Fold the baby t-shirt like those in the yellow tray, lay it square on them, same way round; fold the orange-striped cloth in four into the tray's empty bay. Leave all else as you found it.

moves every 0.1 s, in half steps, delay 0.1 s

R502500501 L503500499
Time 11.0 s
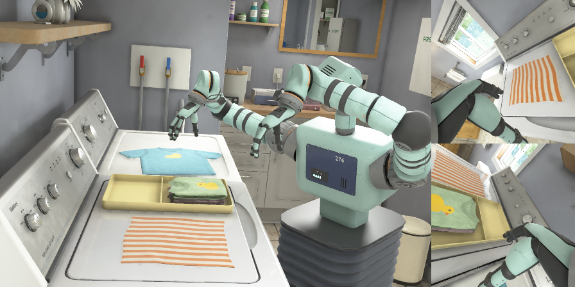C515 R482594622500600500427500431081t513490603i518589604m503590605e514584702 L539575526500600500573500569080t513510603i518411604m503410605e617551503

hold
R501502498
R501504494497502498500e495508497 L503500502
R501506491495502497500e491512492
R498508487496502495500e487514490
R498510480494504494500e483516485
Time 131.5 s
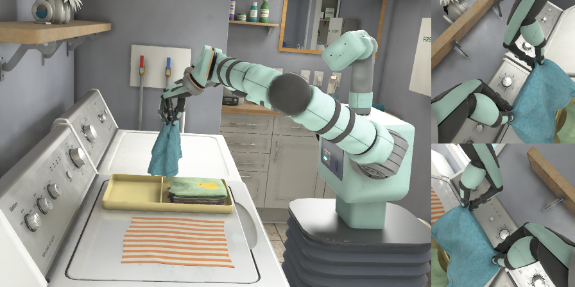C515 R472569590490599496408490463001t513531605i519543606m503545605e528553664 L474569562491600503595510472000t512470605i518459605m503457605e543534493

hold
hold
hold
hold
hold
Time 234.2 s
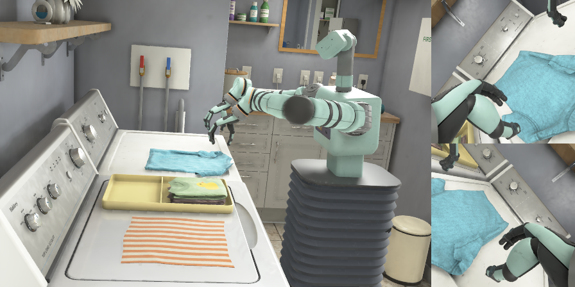C515 R507605716497600499403497475043t512511604i518567605m503567605e553587790 L513605659497600500600503494044t512489604i518433605m504433605e568558589

R480478509501498498500 L482478487499502497500
R490490505501498498500 L493488493
R499496502
hold
hold
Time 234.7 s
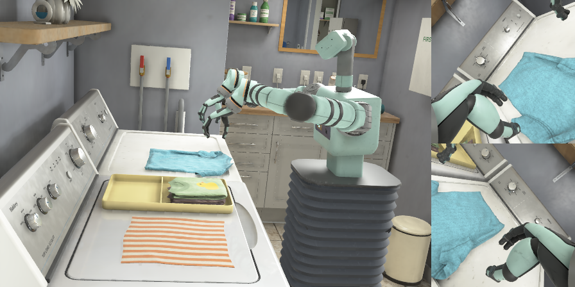C515 R502600718500600500404500473043t512511604i518567605m503567605e551583789 L508600656500600500600500492044t512489604i518433605m504433605e569556589

B501500500
B509500500
B522499500
B535498501
B542498501
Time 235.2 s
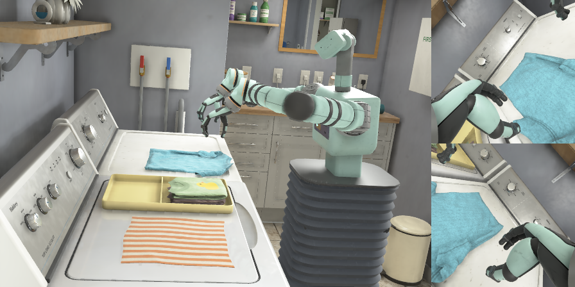C515 R500599718499600500404499473043t512511604i518567605m503567605e547583789 L506599656499600500600501492044t512489604i518433605m504433605e564556589

B542498500
B535499500
B522499501
hold
hold
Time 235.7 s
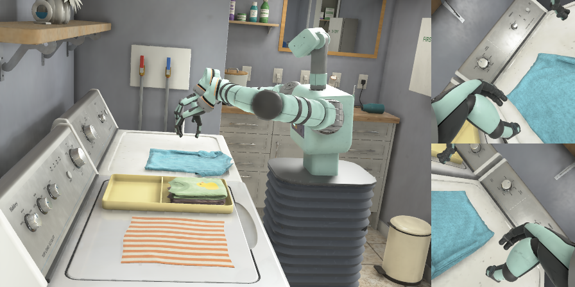C515 R477600717501600500404501473043t512511604i518567605m503567605e527583788 L483600655500600500600500493044t512489604i518433605m504433605e545556587

hold
hold
hold
L496504500
hold
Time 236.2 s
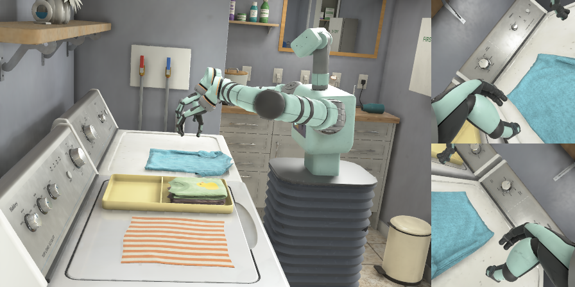C515 R478600717500600500404500473043t512511604i518567605m503567605e527583788 L484600655500600500600500493044t512489604i518433605m504433605e545556588

hold
hold
hold
R494502499500496500500t500505500i500495500m500496500 L504502509500506500500t500495500i500505500m500505500
R489504498500490500500i500497500m500499500 L509504520500512500500i500502500m500501500
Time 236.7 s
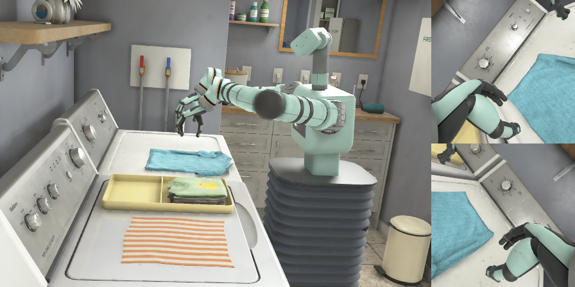C515 R479600717500600500404500473043t512511604i518567605m503567605e527583788 L484600655500600500600500493044t512489604i518433605m504433605e545556588

R484506499500482500500t500503500m500498500 L513506529500518500500t501490499i500505499m500503499
R478508498500476500500t500503500i500498500m500499500 L516508538500526500500t500499500i500501500m500501500
R472510496499474502500t501508499i500494499m500496499 L518510544500530500500t500495500i500505500m500503500
R470512495499472502500t500501500i500499500m500499500 L516512546500532500500t500502500i500500501m500501500
R473516495500472500500t500498500m500499500 L519514545500532500500t500502500
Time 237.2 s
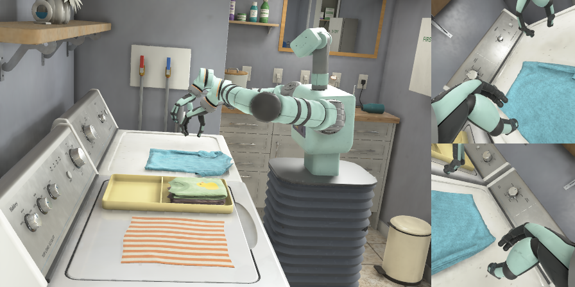C515 R473601716500600500410500456032t513518604i518562605m503564605e527587786 L487602664500600500596500473032t513482604i518438605m504437605e543559590

R474516493500472500500 L519516545500532500500i500499500
R475516491501470503500 L518516544501532498500
R476516492501470503500 L518516544503532499500
R477516491500472500500 L519516542502532501500
R480518490500472500500 L518518539500532500500
